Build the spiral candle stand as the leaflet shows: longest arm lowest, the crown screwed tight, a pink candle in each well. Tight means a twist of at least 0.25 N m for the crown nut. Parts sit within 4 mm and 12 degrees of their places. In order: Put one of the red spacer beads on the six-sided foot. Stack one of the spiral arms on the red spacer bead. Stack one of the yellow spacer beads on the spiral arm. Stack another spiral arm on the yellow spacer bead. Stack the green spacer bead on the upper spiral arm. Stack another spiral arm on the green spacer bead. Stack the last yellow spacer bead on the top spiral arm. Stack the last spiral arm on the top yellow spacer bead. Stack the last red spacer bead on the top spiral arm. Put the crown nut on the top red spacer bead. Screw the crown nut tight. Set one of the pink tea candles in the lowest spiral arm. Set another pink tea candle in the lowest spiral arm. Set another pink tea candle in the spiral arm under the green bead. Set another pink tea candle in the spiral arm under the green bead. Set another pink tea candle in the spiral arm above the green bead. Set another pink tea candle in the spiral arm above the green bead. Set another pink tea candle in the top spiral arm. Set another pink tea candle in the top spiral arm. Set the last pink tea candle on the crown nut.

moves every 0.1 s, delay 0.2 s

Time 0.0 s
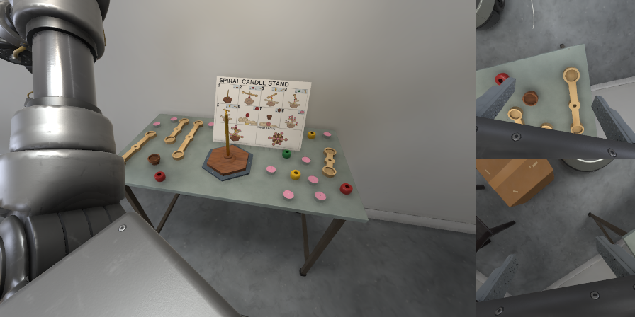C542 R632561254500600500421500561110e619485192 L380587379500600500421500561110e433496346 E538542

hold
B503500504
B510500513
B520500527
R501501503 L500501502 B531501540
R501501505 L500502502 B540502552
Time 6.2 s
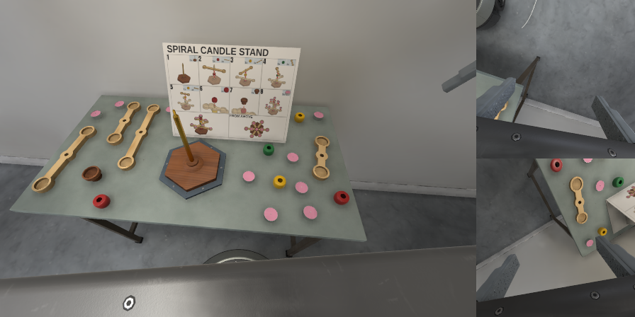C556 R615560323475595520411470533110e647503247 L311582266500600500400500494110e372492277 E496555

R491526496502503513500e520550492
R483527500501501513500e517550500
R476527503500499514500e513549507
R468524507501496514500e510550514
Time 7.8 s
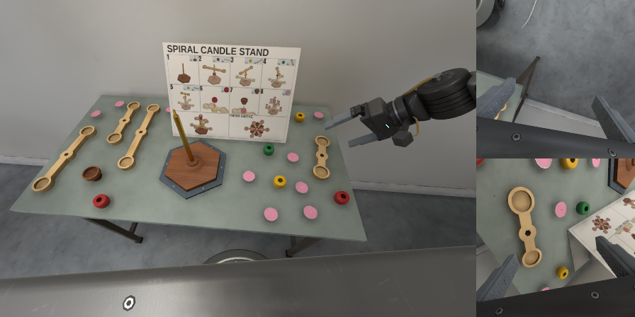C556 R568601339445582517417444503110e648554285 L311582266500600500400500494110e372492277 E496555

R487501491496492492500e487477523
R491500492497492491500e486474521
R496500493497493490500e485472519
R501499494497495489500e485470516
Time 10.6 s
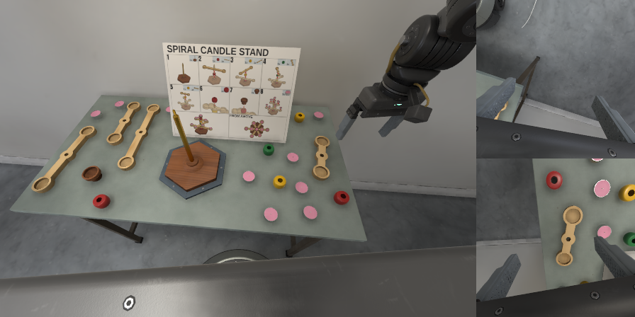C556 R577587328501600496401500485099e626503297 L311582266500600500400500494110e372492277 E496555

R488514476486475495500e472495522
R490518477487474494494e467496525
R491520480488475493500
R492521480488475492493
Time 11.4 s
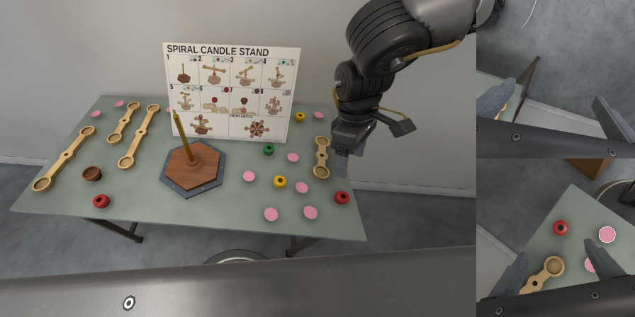C556 R570600311532591472435500424073e597503317 L311582266500600500400500494110e372492277 E496555

R497524486493474488500e437518525
R499524489494475488494e429517518
R502523491496477488500e430521513
R504521493497478488500
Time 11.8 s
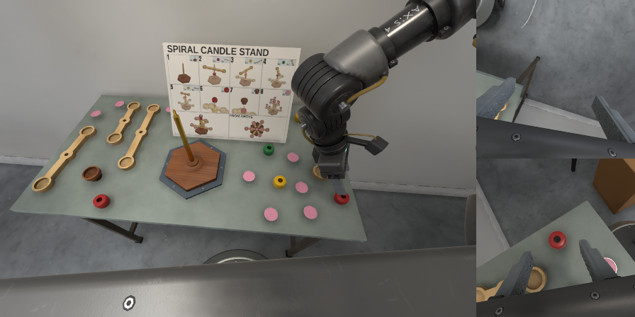C556 R569610306556580480466500406060e571509327 L311582266500600500400500494110e372492277 E496555

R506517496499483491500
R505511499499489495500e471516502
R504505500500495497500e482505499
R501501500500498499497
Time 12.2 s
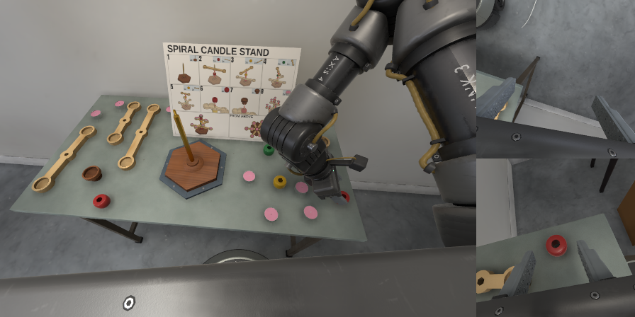C556 R571617304570572493490500400060e552518330 L311582266500600500400500494110e372492277 E496555

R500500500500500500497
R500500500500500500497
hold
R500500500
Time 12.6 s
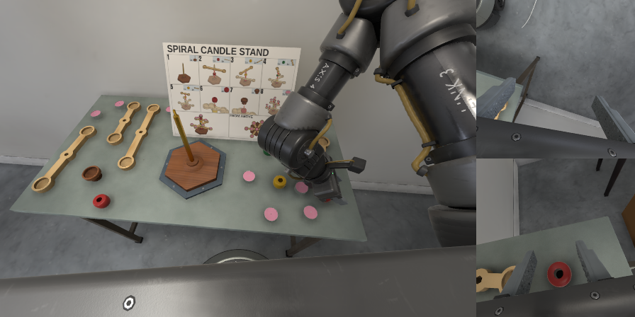C556 R571618304571571494492500400057e549519330 L311582266500600500400500494110e372492277 E496555

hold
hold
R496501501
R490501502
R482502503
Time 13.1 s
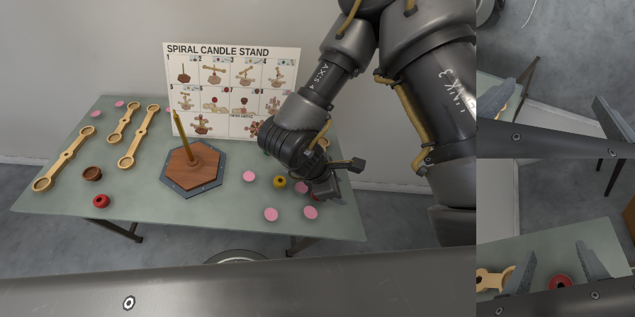C556 R570618304571571494492500400057e549519330 L311582266500600500400500494110e372492277 E496555

R477503504
R474507504
R477512504
R489519503
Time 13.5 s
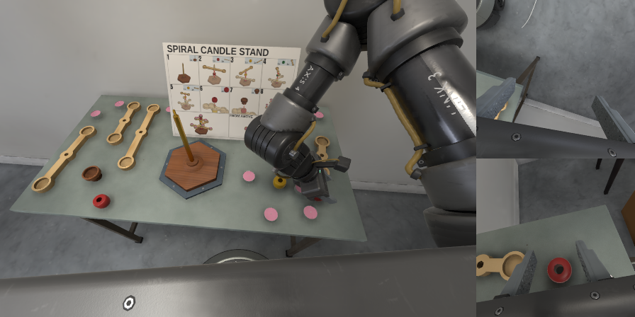C556 R562619306571571494492500400057e542520329 L311582266500600500400500494110e372492277 E496555

R502522501
R508519500
R507513500
R504506500
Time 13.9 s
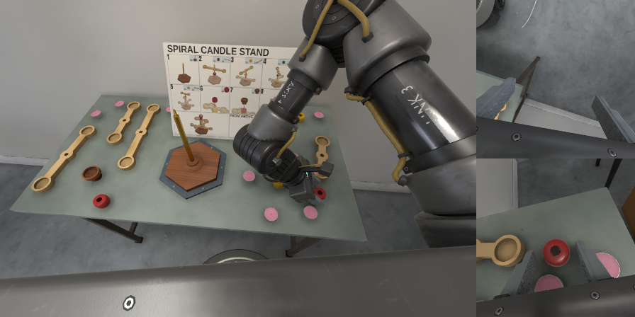C556 R560628306571570494492500400057e540528330 L311582266500600500400500494110e372492277 E496555

hold
hold
R500500500500500501460
R500500500500500501460
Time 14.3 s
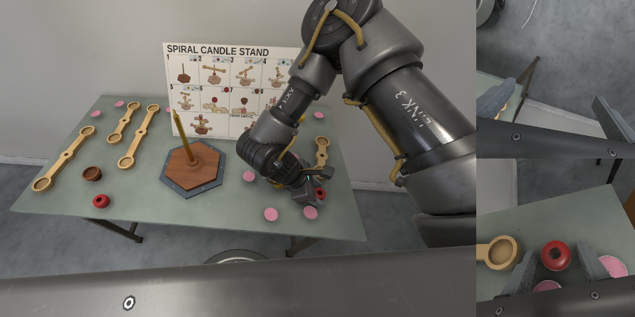C556 R561629307571571494492500400057e540530331 L311582266500600500400500494110e372492277 E496555

R501500499500500500460
R500500499500500500460
R500500500500500500462
hold
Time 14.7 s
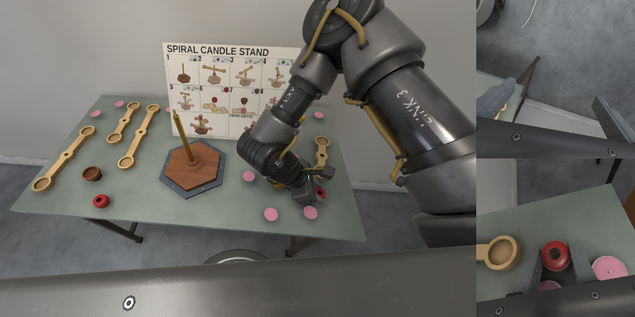C556 R561629306570571494492500400037e541530331 L311582266500600500400500494110e372492277 E496555

hold
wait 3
R500493501 L504495498497500500500
R500486502500499500500e498484495 L509490497493500500500
R499477507500494500500 L517481494487501499500
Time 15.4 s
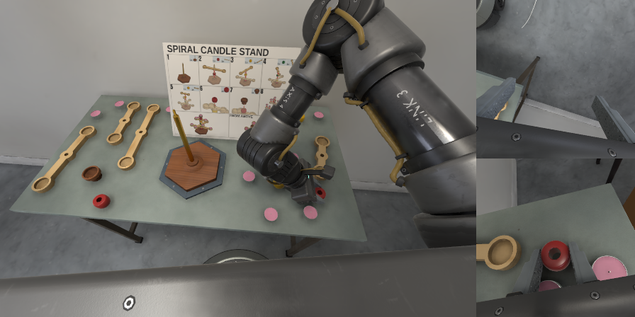C556 R561629306570571494492500400037e541529331 L311582266500600500400500494110e373492278 E496555

R498472513500487500500 L523474491482501499500
R495467520500480500500 L529466489477502499500
R491466524500474499500e482461479 L535460487473502499500
R488467526500471499500e477457473 L538456487470501498500
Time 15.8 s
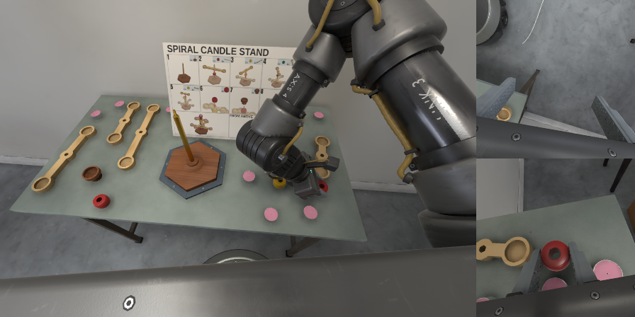C556 R560619310570571503505500400037e539517327 L318574263501598480400500495110e385491290 E496555

R484468526500471500500e483460473 L538454487469501498500
R481469526500471500500 L538453488469501498500
R478470526500471500500 L539452489468500499500
R476471524500471500500e501470478 L540453491469499499500
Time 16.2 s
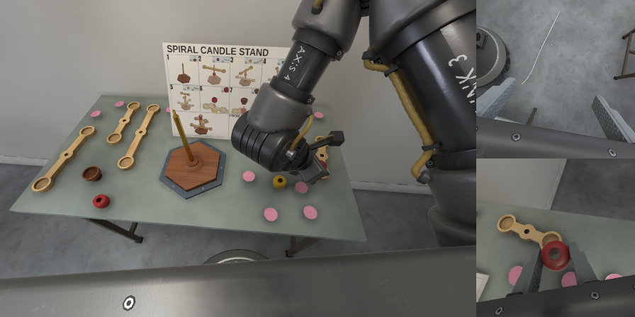C556 R555605321564571530544500410037e533501317 L333556258501582442400500498110e404499309 E496555

R472471522501471500500e499466472 L540452493469499499500
R469472519501471500500e502469474 L539452495469498498500
R466473517500471500500e512473481 L540452497468496498500
R465475515500471501500e519478487 L541453502469495498500
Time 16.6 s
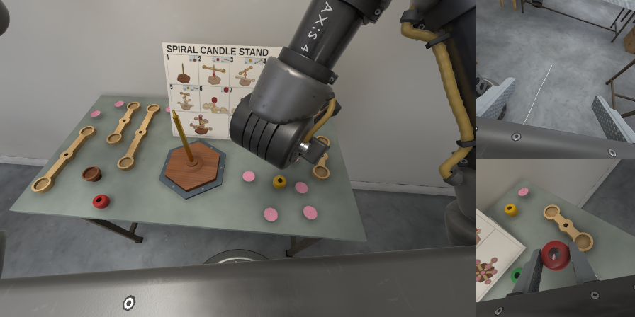C556 R544593331546571554576500435037e533488306 L349536255502551414400499498110e418523323 E496555

R464477513500471501500e522481489 L542454507469493497500
R462476510500471500500e521479485 L543455511470491496500
R460477507500471500500e524481487 L542458515471489496500
R459479504500471501500e530487494 L540462522473486495500
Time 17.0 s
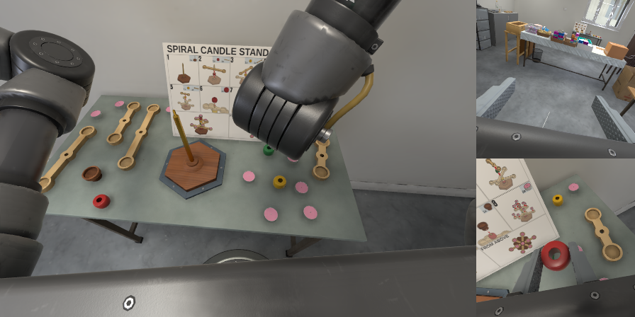C556 R529583336520571567596500471037e540479300 L366517256510510401400500490110e415559326 E496555

R458480502500471501500e537495503 L541465530474482494495
R458481501500471501500e539500509 L540470538477478493500
R457483498500471500500e539504513 L538477543480476493489
R457483496500470500500e537509515 L534484547484473493500
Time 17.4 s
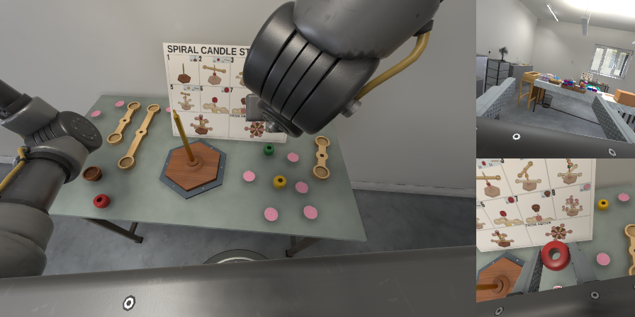C556 R512574338492571570599500512037e554475300 L383502266528474408404501471110e393586311 E496555

R456485494500470500500e535514518 L531490552488471494495
R457486494499471501500e532517519 L528496555492470495500
R458488493499471501500 L525502558495469497494
R461491492500473501500 L521509559498468500500
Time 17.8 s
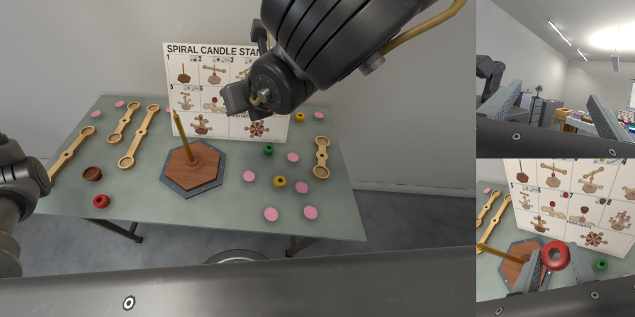C556 R495567336465571561586499551037e567480307 L396497285554454430421501438094e369588290 E496555

R466494492500477501500 L518515559501468503494
R474497494499483501500 L515522558503469506500
R483499497499489501500 L511527556504471510495
R493501498500494500500 L508532553504472514500
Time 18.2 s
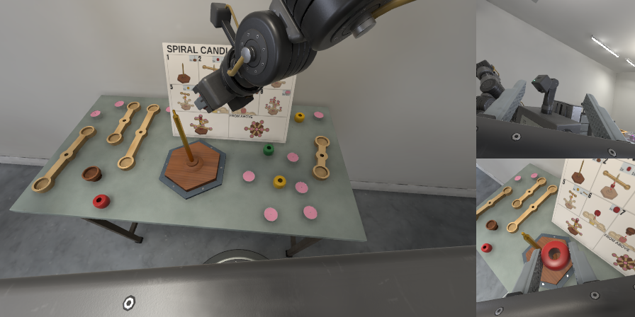C556 R479564333445571545563499578037e572488313 L405501309578453459454500411082e353574275 E496555

R498501499500498500500 L505537550503473517494
L502542545502474519500
L500546540501475520495
L498549536499475521500
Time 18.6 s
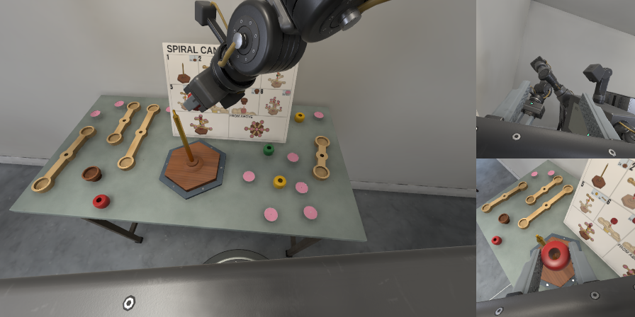C556 R476564333442571540557500582037e572490315 L409515330595471489489500401071e345556265 E496555

L498552533497475521495
L498554529496475521500
L498556526494475520497
L498558524493475519500
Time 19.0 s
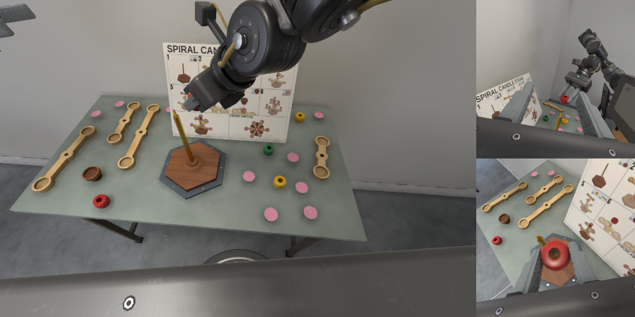C556 R476564333442571540557500582037e572490315 L409535345598498522522499402061e342546256 E496555

L498558521492474518500
L498559519491474516500
L498559516490473515500
L498560514489473513500
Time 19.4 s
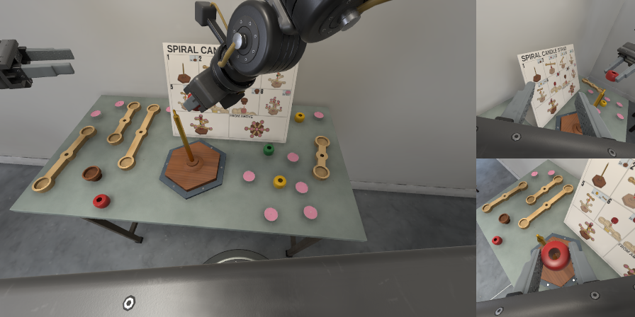C556 R476564333442571540557500582037e572490315 L409561355579527555557499418058e341546252 E496555

L498560513488473512500e503500511
L499560512488473510500
L499558510487473509500
L500560508487473507500
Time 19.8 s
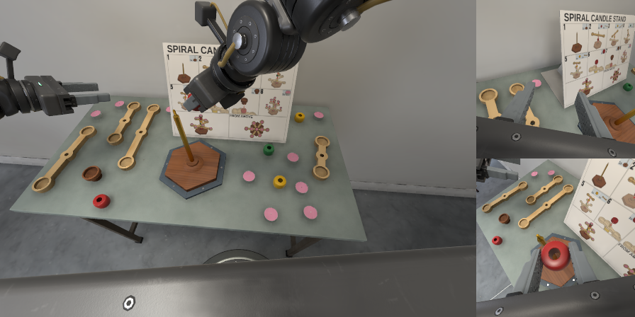C556 R476564333442571540557500582037e572490315 L408582360553546571580499441058e342547257 E496555

L500556507487473506500
L500551505488476504500
L500541504490481503500e518502540
L499529502493486502500
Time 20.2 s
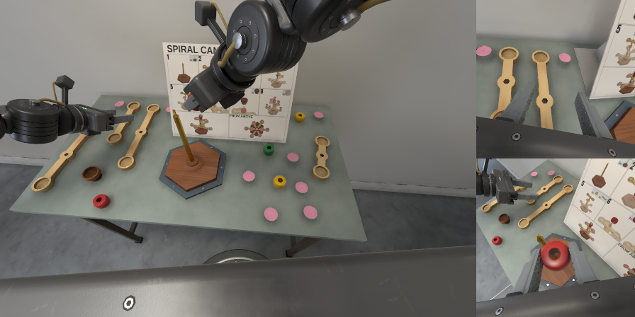C556 R476564333442571540557500582037e572490315 L409606363521564574597499474058e348550273 E496555

L499519501496490502500
L500509500498495501500
hold
L500500500
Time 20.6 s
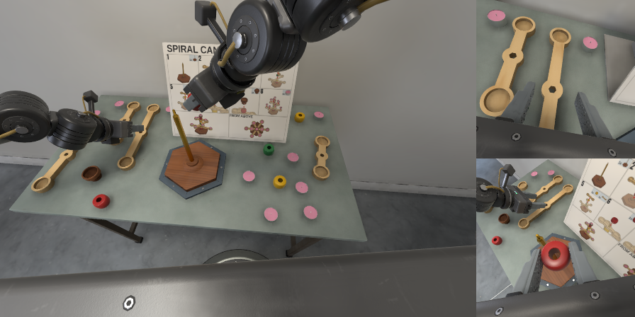C556 R476564333442571540557500582037e572489315 L408617364506570571600500492058e353550282 E496555

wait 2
R494500500
R486501500
R476502501e475499501
R470503502e470500501
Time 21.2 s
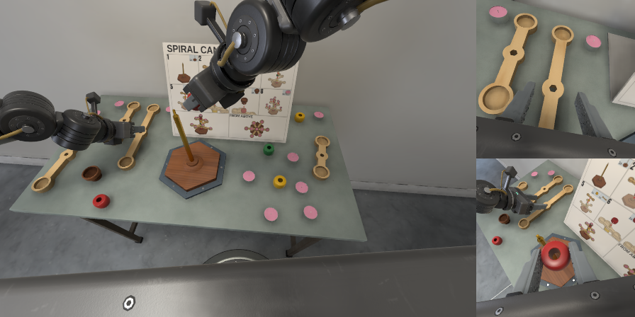C556 R475564333442571540557500582037e569490315 L408617364505570571600500492058e353550282 E496555

R471506502e471503502
R477510501e475507504
R487513501e484508506
R496515500e492509507
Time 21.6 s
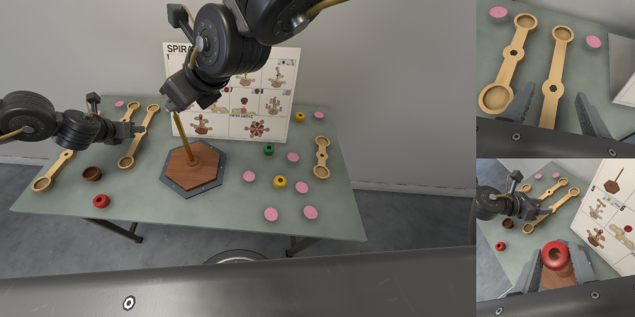C556 R464566334442571540557500582037e558491316 L409618364506570571600500492058e353550282 E496555

R501516500e496510507
R501518500e496510507
R500522500
R500529499
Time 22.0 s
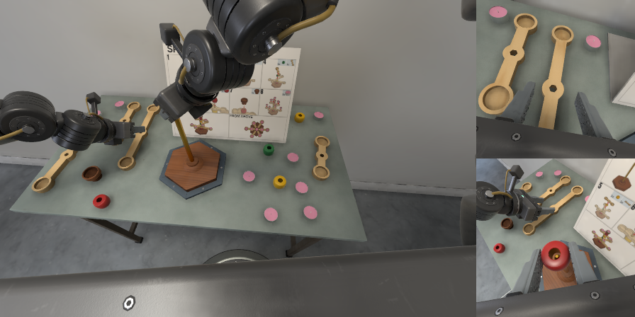C556 R461572334442571540557500582037e555495319 L408618364506570571600500492058e353550282 E496555

R500538500
R501545500
R501550500e489536517
R500551500e488538515 L500501501
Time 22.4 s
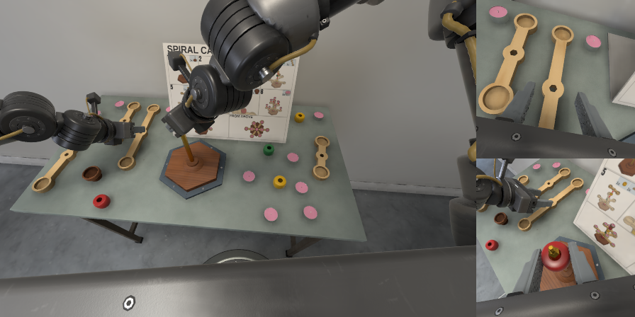C556 R461586334442571540557500582036e551505325 L408618364506570571600500492058e353550282 E496555

R500549500 L500506503
R501547499 L500512506
R501540499 L501519511
R501532500 L501523514
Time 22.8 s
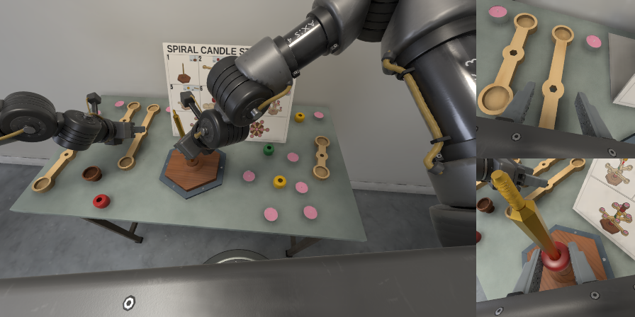C556 R461608334442571540557500582036e548522331 L408620366506571571600500492058e353552283 E496555

R500521500 L501521512
R500514500 L500515508
R500507500 L500508504
hold
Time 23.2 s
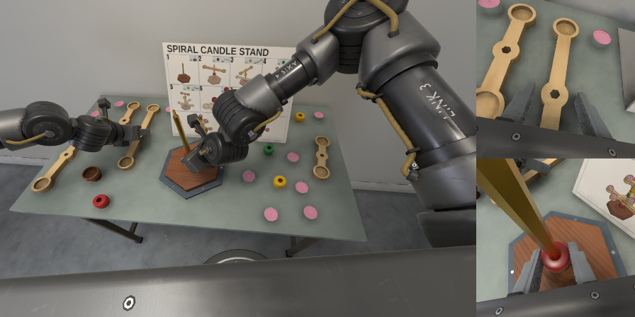C556 R461618334442571540557500582036e547532333 L409628370505571571600500492058e356557286 E496555

hold
R501502499499500500522 L500500500500499500460
L500500500500499500460
L501500501500500500460
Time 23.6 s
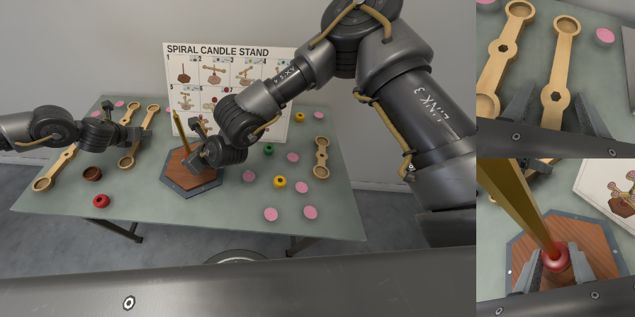C556 R461619334442570541557500582036e547532333 L409629371505570571600500492058e356557286 E496555

L500499500500500500460
hold
hold
hold
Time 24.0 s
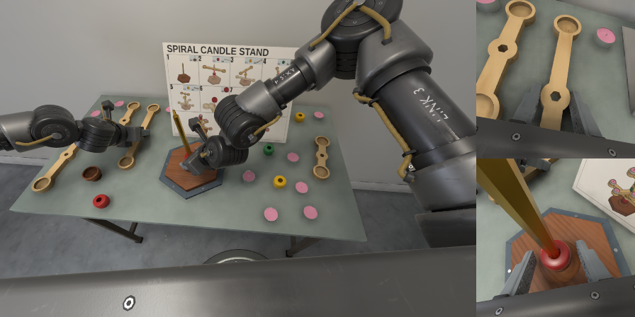C556 R461619334442571540557500582058e547533333 L409629371505571571600500493041e356557286 E496555

R505497497 L500494499
R512494492500499500500e505490499 L500486497
R521490486500496500500 L501474494
R529486481500492500500 L502464490500502500500
R538483478500488500500 L503456486500506500500e491474487
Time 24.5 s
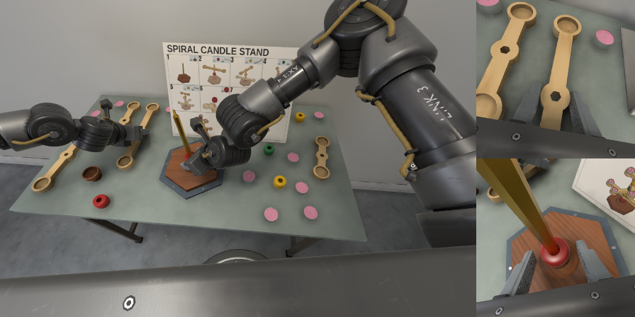C556 R465618331442571540556500583058e551529333 L409626370505570571600500493041e355555285 E496555

R545481477500485500500 L504451482499511500500
R549480478500483500500 L506449478499518500500
R550479480500482500500 L508449475500523500500
R550480483500482500500 L510451473500526500500
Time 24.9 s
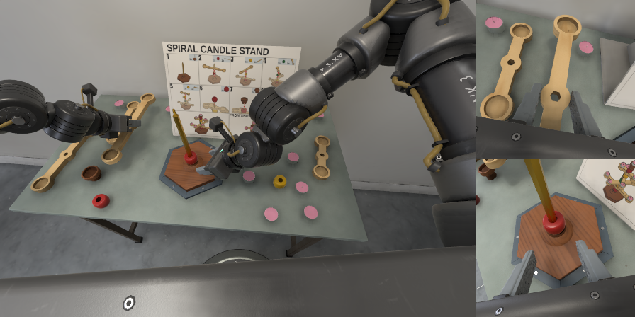C556 R481610323436571529541500591058e576526332 L410607364513571570598500482041e350544277 E496555

R552481486500482500500e583497471 L511451472500527500500
R554481490499481500500 L513451472500528500500
R554481493499482500500 L516451475500527500500
R554482497499482500500 L520451483500527500500
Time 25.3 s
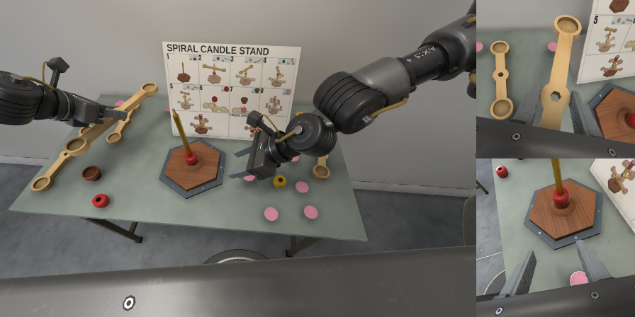C556 R502602316431571513517499599058e609526321 L414587353537571561585500448041e345539265 E496555

R555482501500482500500e557498452 L524451492500527500500e509476512
R554483505500482500500e543498456 L529458508499527500500
R554483509499482500500e534497461 L533466521499527500500
R554486516499482500500e522498471 L539479528500527500500
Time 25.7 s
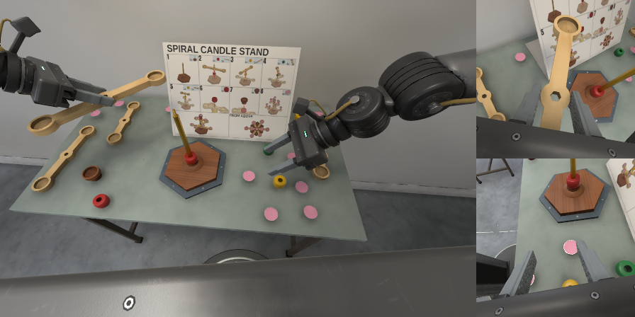C556 R524595315429571495492499600058e633526303 L422568347556571543561501420041e348530270 E496555

R549491521499482500500 L544488526501527499500
R531510522499482499500 L547499510500526499500
R511529520500482499500 L546505492500525500500
R492543509500482499500 L538508480500521500500
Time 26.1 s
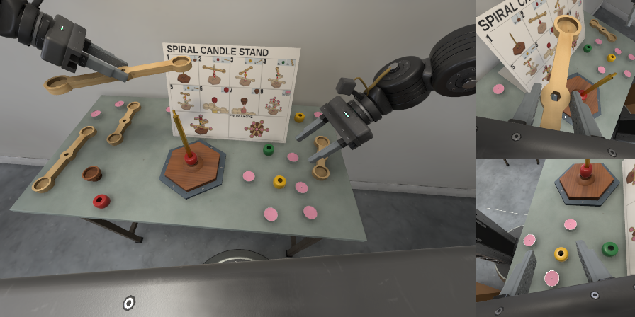C556 R544590322432570478468500595058e638525296 L438560357568571518526500403041e362523290 E496555

R481547497500483499500 L527508476500518500500
R479543488500485500500e472522533 L517505479500513499500
R483537487500487500500 L510503485500508499500
R489527490500491500500 L505501492500504500500
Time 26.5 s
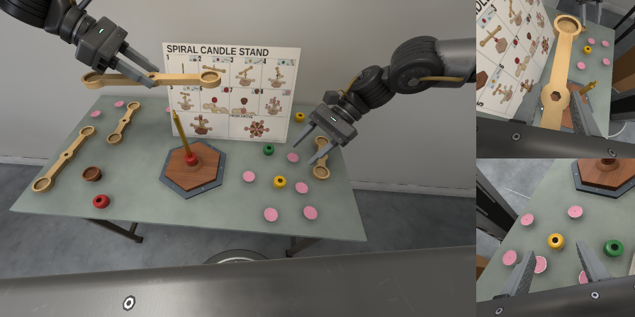C556 R540607324441571461445500584058e625531311 L453563349570571498497500400041e368522296 E496555

R493517493501494500500
R496508496
hold
hold
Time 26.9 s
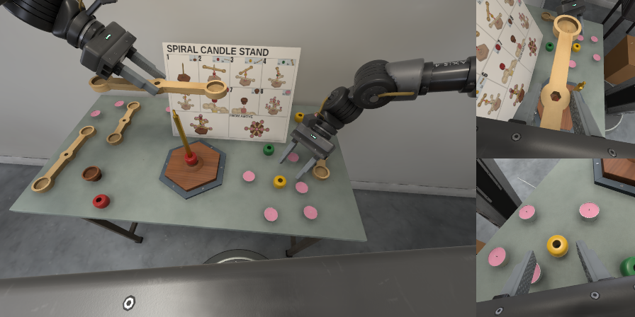C556 R536617320446571454435500576058e620536317 L455564346570571494492500400041e369522296 E496555

hold
L504500495
L508501489
L513502481
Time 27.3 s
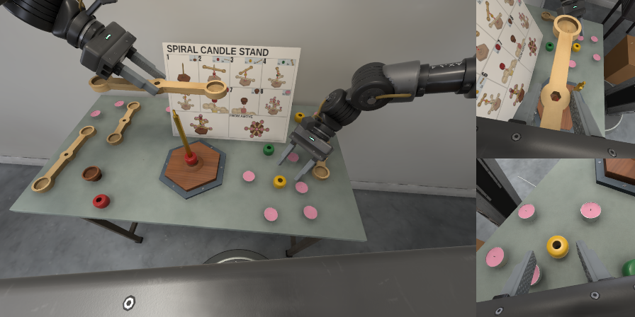C556 R536618320446571455436500576058e620536317 L455564346570571494492500400041e368522296 E496555

L517502476
L518503474500499499500
L517505475
L511510483
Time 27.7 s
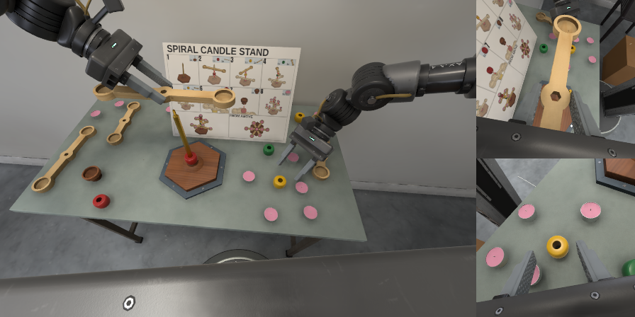C556 R536618320446571455436500577058e620536317 L461565337570571495492500400041e366525295 E496555

L505514493
L501516499
L500517500
L500518500e498505500
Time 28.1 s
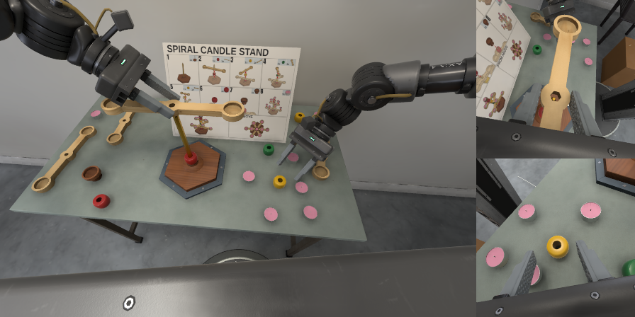C556 R536618320446571455436500577058e620536317 L465570332571570495493500400041e365528295 E496555

L500521500e499507501
L500528500
L500537500
L500545500
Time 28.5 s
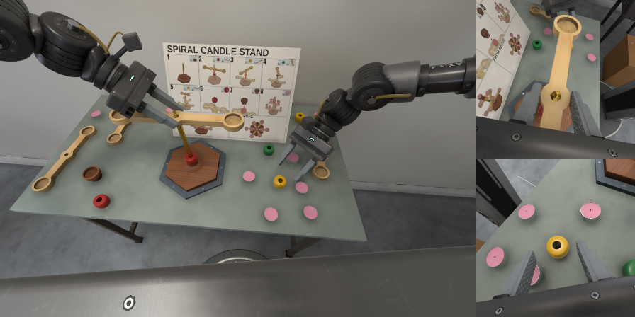C556 R536618320446571455436500577058e620536317 L464579333571570495493500400041e365532296 E496555

R500501500 L500548500
R498505498 L500548499
R495511496 L500545500
R492518493 L500537500
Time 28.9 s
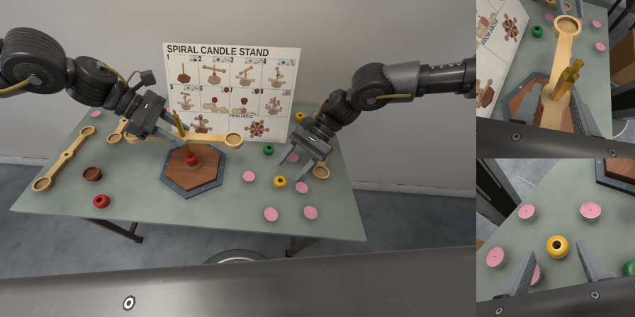C556 R536619320446571455436500577058e620536317 L464598333571570495492500400041e365543298 E496555

R489523491 L500529500
R490521491 L500520499e501506502
R493515493 L500513500e501502502
R497508497 L500507500e501502500
